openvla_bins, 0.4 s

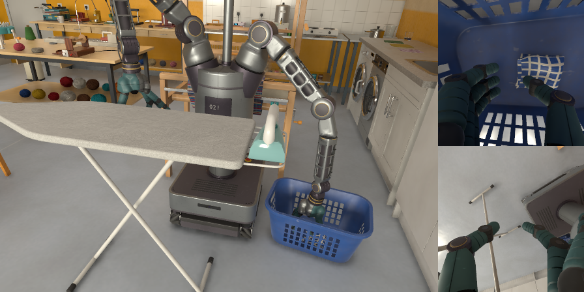R -415 -143 1500, -3 89 46, 71 -30 63, 60, tips 0 -46 232, 37 164 207, 0 43 235, -37 164 207. L 523 510 1829, -12 83 55, 87 35 -34, 62, tips 0 47 233, 37 -43 235, 0 -43 235, -37 -42 235. Camera 1340, 3 -89 -46

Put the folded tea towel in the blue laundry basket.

128 128 128 128 128 128 76 128 128 128 128 128 128 128 128 128 128 128 128 129 121 132 164 133 119 77 128 128 128 128 128 128 128 128 128 128 128 128
